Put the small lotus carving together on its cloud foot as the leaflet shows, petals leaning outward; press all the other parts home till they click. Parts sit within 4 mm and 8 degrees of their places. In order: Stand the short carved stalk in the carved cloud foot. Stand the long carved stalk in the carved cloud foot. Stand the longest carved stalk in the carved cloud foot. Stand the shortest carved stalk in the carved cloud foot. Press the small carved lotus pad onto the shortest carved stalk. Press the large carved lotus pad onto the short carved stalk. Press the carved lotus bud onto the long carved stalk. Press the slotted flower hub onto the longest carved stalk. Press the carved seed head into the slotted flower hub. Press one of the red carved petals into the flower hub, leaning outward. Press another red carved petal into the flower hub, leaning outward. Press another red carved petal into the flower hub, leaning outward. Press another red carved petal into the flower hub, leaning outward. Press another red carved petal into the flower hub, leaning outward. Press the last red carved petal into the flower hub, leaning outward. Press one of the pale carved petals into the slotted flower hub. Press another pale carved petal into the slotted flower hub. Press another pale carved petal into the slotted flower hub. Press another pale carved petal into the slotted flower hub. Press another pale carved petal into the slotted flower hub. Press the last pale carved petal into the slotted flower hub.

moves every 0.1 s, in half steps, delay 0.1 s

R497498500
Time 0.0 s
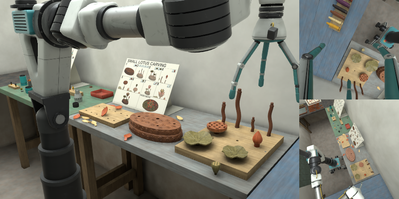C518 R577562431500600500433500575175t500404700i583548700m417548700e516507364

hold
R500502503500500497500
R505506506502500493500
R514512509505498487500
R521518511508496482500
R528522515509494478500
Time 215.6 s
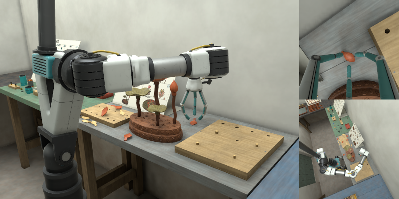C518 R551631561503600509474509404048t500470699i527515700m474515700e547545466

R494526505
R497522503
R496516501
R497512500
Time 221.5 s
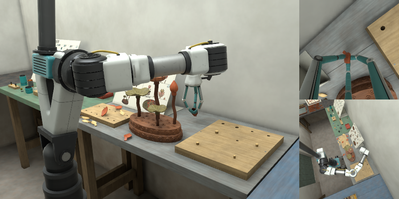C518 R551626563503600508465509407006t500480697i503499699m496498698e547543468

R499498501501516504500i481492492
R498500504502534511500
R498500507502554520500
R498502510502572526500m519493492
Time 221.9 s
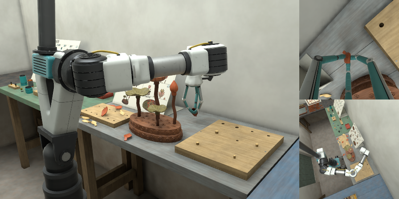C518 R551626564501600509454508411006t500480697i503499699m496498699e547544468

R498500510500584530500t500509498e500518503
R498502510497588532500e499518501
R500502511496590534500i480492491
R498502513493590534500
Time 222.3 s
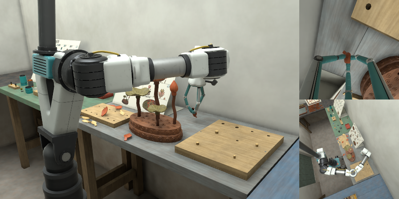C518 R550626565488599511419497441005t500480698i503499699m496499699e547546468

R498502513489590535500
R497502511487590536500
R498504510483588538500
R498504510485578533500
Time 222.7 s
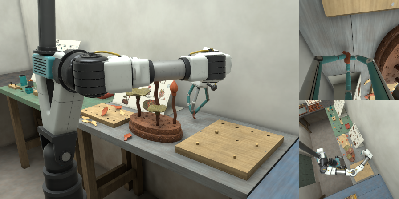C518 R549627568475596515403477489005t500480698i503499699m496499699e546550470

R497510508485564528500
R498512507488544519500
R498514504492526512500
hold
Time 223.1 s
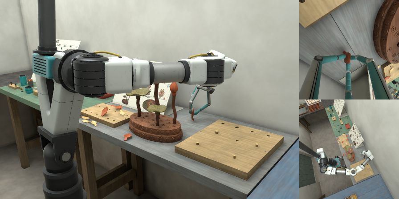C518 R549628569466593517410463524005t500480698i503499699m496499699e546553471

R497506500499504501500
hold
hold
Rt500494500i503505500m497506501
Rt500495500
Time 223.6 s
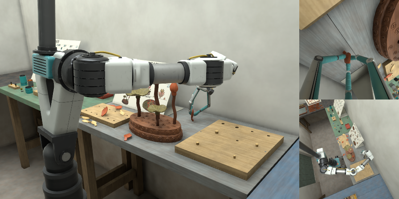C518 R549629569465592517412462527005t500481698i503499699m496499699e545554472

Rt500495500i503504500
Rt500497501i502502500
hold
Rt500499501
